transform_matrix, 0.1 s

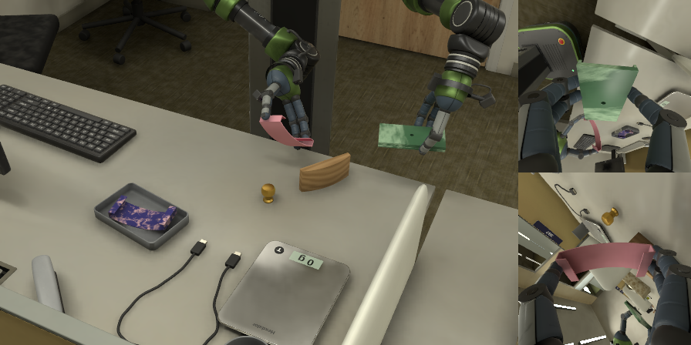R 430 -36 111, 92 0 -39, -32 58 -75, 119, tips 0 -68 146, 12 68 147, -12 68 147. L 518 239 154, -6 -27 -96, 98 -18 -1, 59, tips 0 39 145, 12 -38 146, -12 -38 146. Base. Camera 1580 -72 907, -78 -1 -62, -1 100 0
right matrix: -0.225 -0.318 0.921 0.430 -0.817 0.576 -0.001 -0.036 -0.530 -0.753 -0.390 0.111; gripper: 0.119; thumb: 0.000 -0.068 0.146; index: 0.012 0.068 0.147; middle: -0.012 0.068 0.147
left matrix: 0.166 0.985 -0.056 0.518 0.946 -0.175 -0.274 0.239 -0.280 -0.008 -0.960 0.154; gripper: 0.059; thumb: 0.000 0.039 0.145; index: 0.012 -0.038 0.146; middle: -0.012 -0.038 0.146
base: 0.000 0.000 0.000

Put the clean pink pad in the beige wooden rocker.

right matrix: -0.342 -0.202 0.918 0.433 -0.418 0.907 0.044 -0.031 -0.841 -0.369 -0.395 0.112; gripper: 0.104; thumb: 0.000 -0.057 0.149; index: 0.012 0.058 0.150; middle: -0.012 0.059 0.150
left matrix: 0.166 0.985 -0.056 0.518 0.945 -0.175 -0.275 0.239 -0.281 -0.008 -0.960 0.154; gripper: 0.044; thumb: 0.000 0.020 0.142; index: 0.012 -0.024 0.144; middle: -0.012 -0.024 0.143
